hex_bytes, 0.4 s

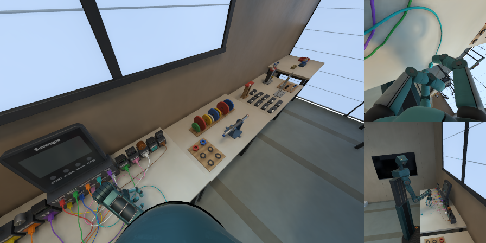R -230 764 155, 55 82 16, 78 -58 25, 37, tips 0 30 107, 22 13 152, -22 13 152. Base. Head -8 45. Camera 848, 0 71 70, 100 0 0

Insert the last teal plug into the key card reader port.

74695E92F7CF605AE5C01800800800800800800800800800800800800800800
